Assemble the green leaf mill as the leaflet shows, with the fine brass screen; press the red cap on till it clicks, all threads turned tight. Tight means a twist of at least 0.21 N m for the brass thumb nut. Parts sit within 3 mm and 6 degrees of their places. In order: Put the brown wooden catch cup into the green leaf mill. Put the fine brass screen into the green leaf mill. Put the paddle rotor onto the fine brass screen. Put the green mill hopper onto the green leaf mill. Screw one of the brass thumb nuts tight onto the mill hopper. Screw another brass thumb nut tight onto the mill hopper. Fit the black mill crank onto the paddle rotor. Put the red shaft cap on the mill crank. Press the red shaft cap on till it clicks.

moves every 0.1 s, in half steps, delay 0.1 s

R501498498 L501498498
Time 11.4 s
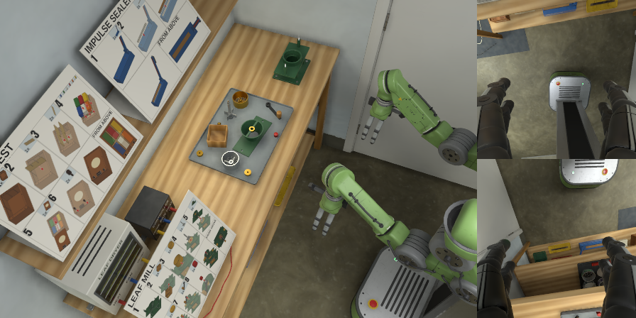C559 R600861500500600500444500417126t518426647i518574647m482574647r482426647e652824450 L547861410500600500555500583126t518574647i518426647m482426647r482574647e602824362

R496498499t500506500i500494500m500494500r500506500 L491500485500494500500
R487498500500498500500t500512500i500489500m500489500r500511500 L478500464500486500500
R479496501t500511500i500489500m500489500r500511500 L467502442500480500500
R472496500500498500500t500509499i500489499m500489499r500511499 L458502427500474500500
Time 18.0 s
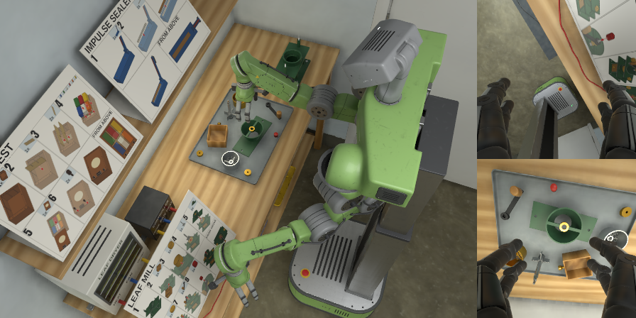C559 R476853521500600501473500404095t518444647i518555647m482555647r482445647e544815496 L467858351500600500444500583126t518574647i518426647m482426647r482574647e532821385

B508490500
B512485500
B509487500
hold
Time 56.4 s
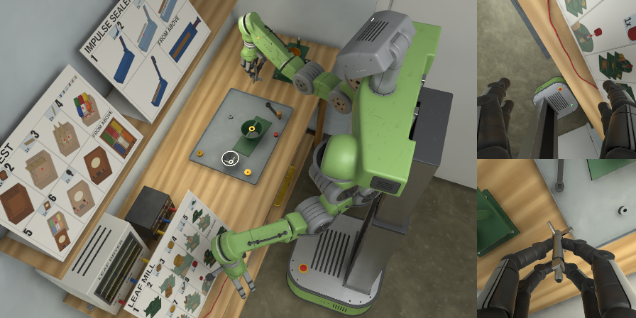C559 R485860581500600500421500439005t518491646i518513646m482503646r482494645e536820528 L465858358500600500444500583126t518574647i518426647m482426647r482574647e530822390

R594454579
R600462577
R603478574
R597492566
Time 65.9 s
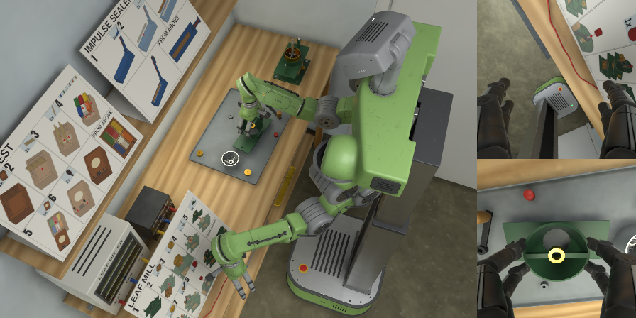C559 R480874517500600500448500415078t519453647i518547646m482545647r482455646e552831496 L465858358500600500444500583126t518574647i518426647m482426647r482574647e530822390

R516446589500496500500
R522440602
R527436606500496500500
R531434605502496499500
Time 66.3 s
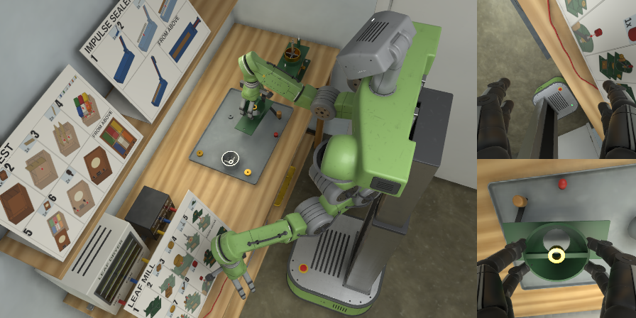C559 R483864535499600500450500413078t519453647i518547646m482545647r482455646e549823502 L465858358500600500444500583126t518574647i518426647m482426647r482574647e530822390

R536434604502496499500
R542432602502496499500
R545432600502496499500
R551430597502496499500
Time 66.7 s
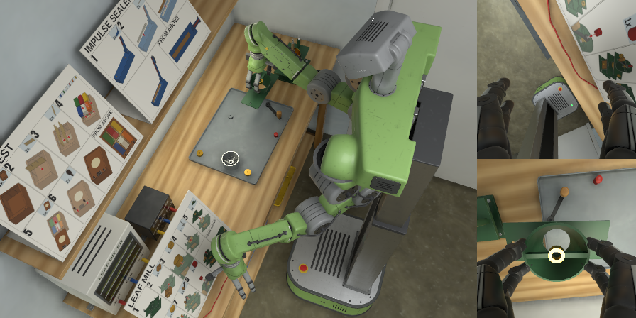C559 R490850558500600499453499412078t519453647i518547646m482545647r482455646e548812512 L465858358500600500444500583126t518574647i518426647m482426647r482574647e530822390

R555432594501496502500
R560432590501496502500
R564436589502496499500
R570450590502496499500
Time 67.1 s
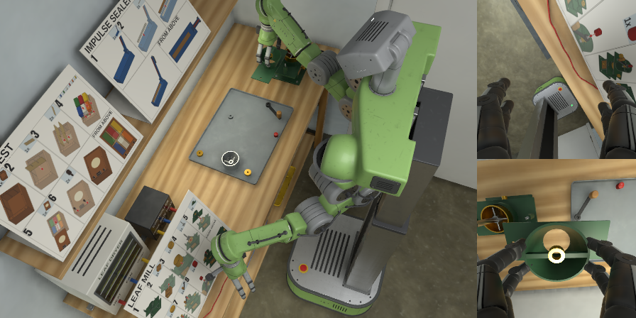C559 R502836579499600499456499410078t519453647i518547646m482545647r482455646e549799523 L465858358500600500444500583126t518574647i518426647m482426647r482574647e530822390

R574472589503496500500
R576502588503496500500
R573524580
R554540557502498499500
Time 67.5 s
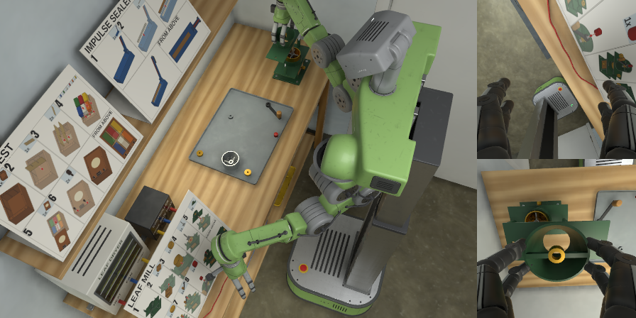C559 R517830598500600499459499409078t519453647i518547646m482545647r482455646e552792534 L465858358500600500444500583126t518574647i518426647m482426647r482574647e530822390

R534546534
R515544513
R504538499503500500500i501460492m501462492r501540491
R499522496i501460492m501462492r501540491
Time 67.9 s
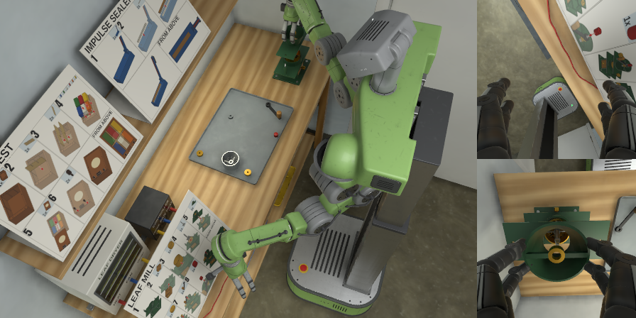C559 R526840608500600499460499408078t519453647i518547646m482545647r482455646e555798540 L465858358500600500444500583126t518574647i518426647m482426647r482574647e530822390

Ri501460492m501462492r501540491
Ri501460492m501462492r501540491
R502496496i501460492m501462492r501540491
Ri501460492m501462492r501540491
Ri501460492m501462492r501540491
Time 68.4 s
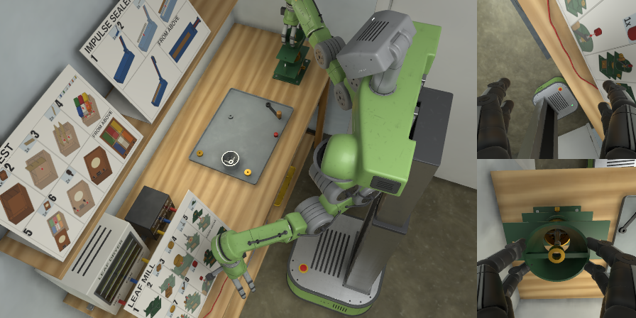C559 R526843608500600500460500408078t519453647i518547646m482545647r482455647e555801539 L465858358500600500444500583126t518574647i518426647m482426647r482574647e530822390

R499500496i502460492m502462492r501540491
R499502493499498498500i502460492m502462492r502540491
R501504494i502460492m502462492r502540491
R500504497i502460492m502462492r502540491
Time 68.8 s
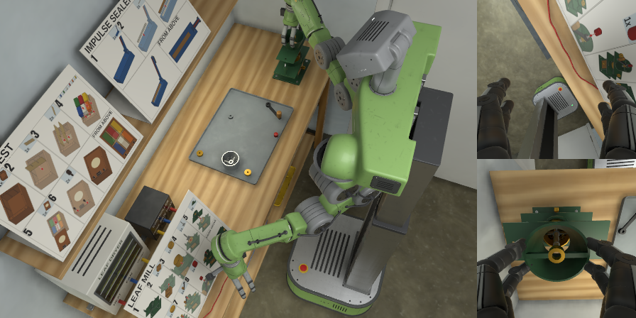C559 R525844607501600499461500408078t519453647i518547646m482545647r482455647e555801539 L465858358500600500444500583126t518574647i518426647m482426647r482574647e530822390

R500508497i502460492m502462492r502540491
R502512496i502460492m502462492r502540491
R503514498i502460492m502462492r502540491
R503514498i502460492m502462492r502540491e500506500
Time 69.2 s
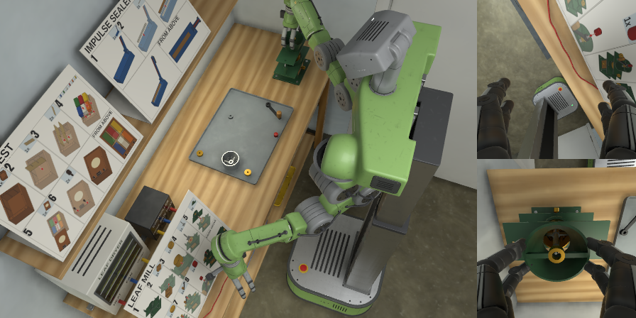C559 R525847607501600499461500408078t519453647i518547646m482545647r482455647e555803539 L465858358500600500444500583126t518574647i518426647m482426647r482574647e530822390

R500514497i502460492m502462492r502540491e500504500
R500514497i502460492m502462492r502540491
R500514497i502460492m502462492r502540491
R500514497i502460492m502462492r502540491
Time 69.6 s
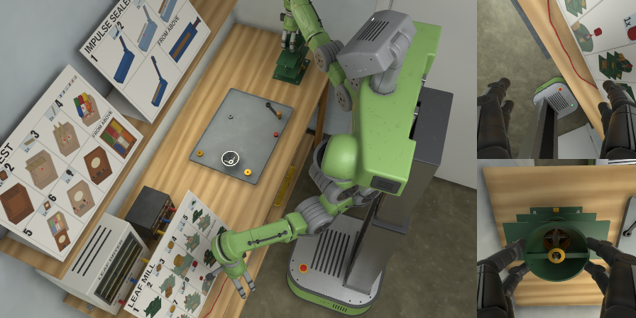C559 R525851607501600499461500408078t519453647i518547646m482545647r482455647e555804539 L465858358500600500444500583126t518574647i518426647m482426647r482574647e530822390

R500514497i502460492m502462492r502540491
R502512499i502460492m502462492r502540491
R502504499i502460492m502462492r502540491
Ri502460492m502462492r502540491
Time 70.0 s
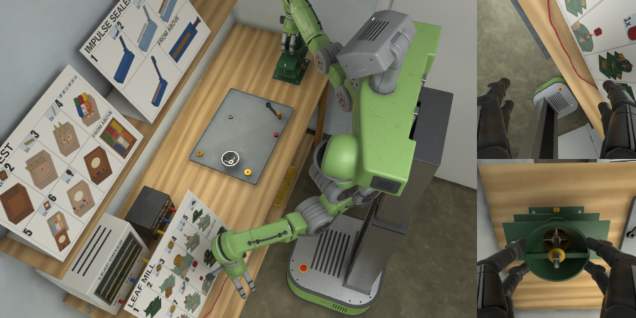C559 R525854607501600499461500408078t519453647i518547646m482545647r482455647e555807538 L465858358500600500444500583126t518574647i518426647m482426647r482574647e530822390

R502498496i502459492m502462492r502539491
Ri502460492m502462492r502539491
Rt499518499i502469496m502471496r502530495
Rt500506500i501489500m501490500r501511500
R500498497501500502500t500499500i500501500m500501500r500499500
Rt500499500i500501500m500501500r500499500
Rt500499500i500502500m500501500r500499500
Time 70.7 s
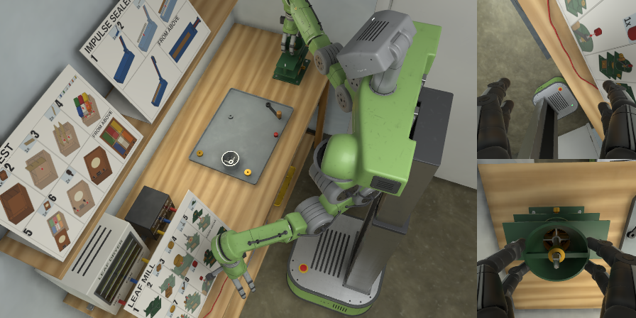C559 R525854607500600500461500408081t519451647i518548647m482546647r482454647e555807538 L465858358500600500444500583126t518574647i518426647m482426647r482574647e530822390

R503488498t500499500i500502500m500502500r500499500
R503474498t500497500i500504500m500505500r500495500
R502458499t499497500m500505500r500495500
R503448498i500502500m500504500r500496500
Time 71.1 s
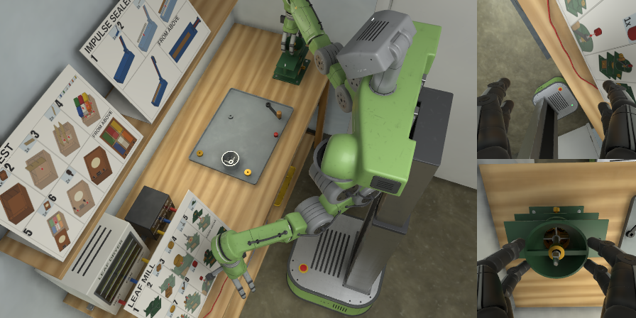C559 R525852607500600500461500408087t519448647i518552647m482550647r482451647e555806538 L465858358500600500444500583126t518574647i518426647m482426647r482574647e530822390

R502450496t499500500i500499500m500501500r500498500
R500460497t500501500i500499500r500500499
R502476499r500501500
hold
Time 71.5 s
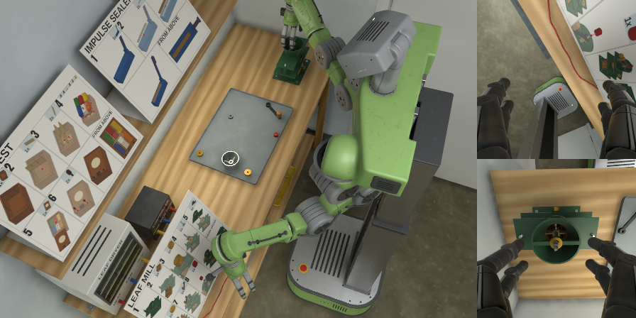C559 R525842607500600500461500408089t518447647i518552647m482553647r482447647e555800539 L465858358500600500444500583126t518574647i518426647m482426647r482574647e530822390

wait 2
R500498497
hold
R499496496
hold
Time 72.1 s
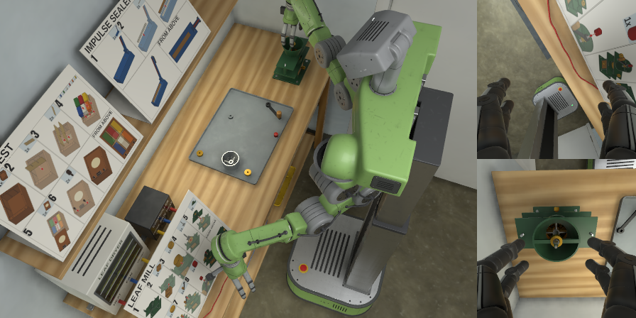C559 R525841607500600500461500408088t518448647i518552647m482552647r482448647e555799539 L465858358500600500444500583126t518574647i518426647m482426647r482574647e530822390

R502498496
hold
hold
R494498479500508500500t500502500i500498500m500498500r500502500
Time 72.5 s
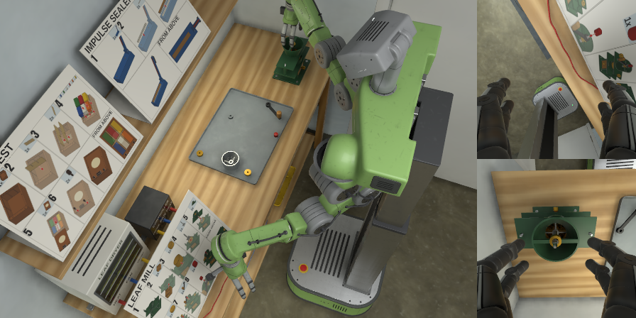C559 R525841607500600500461500408088t518448647i518552647m482552647r482448647e555799539 L465858358500600500444500583126t518574647i518426647m482426647r482574647e530822390

R484498457500516500500t500507500i500492500m500493500r500507500
R476506430500522500500t500511500i500488500m500488500r500512500
R467516409500530500500t500510500i500488500m500488500r500512500
R459526392500538500500t500507500i500488500m500488500r500512500
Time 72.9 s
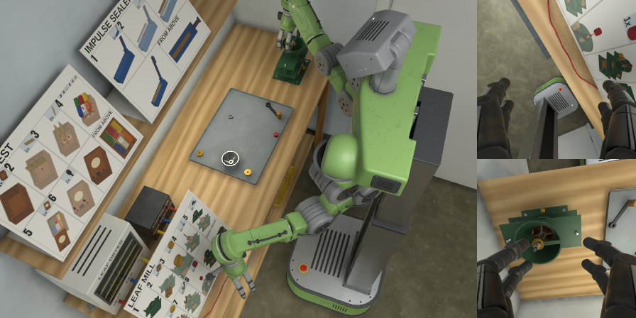C559 R521842596500600501449500414072t518456647i518544647m482544647r482456647e555802532 L465858358500600500444500583126t518574647i518426647m482426647r482574647e530822390

R456532382498540501500t500504500i500488500m500488500r500512500
R455534380497542500500t500505500i500488500m500488500r500512500
R456534382497542500500t500510500i500488500m500488500r500512500
R455534383497542500500t500512500i500495500m500495500r500505500
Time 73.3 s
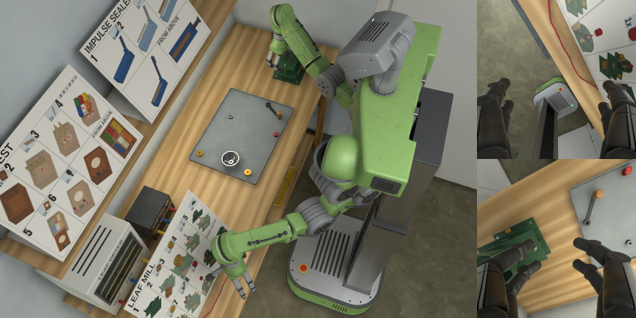C559 R511849572500600501425501433051t518463647i518530647m482531647r482470647e556812516 L465858358500600500444500583126t518574647i518426647m482426647r482574647e530822390

R453534382497542500500t500512500i500495500m500495500r500505500
R455536380497542500500t500506498i500489497m500489497r500511497
R455536380497542502500t500501500i500498500m500497500r500502500
R455534380497542502500t500504499i500495499m500495499r500505499
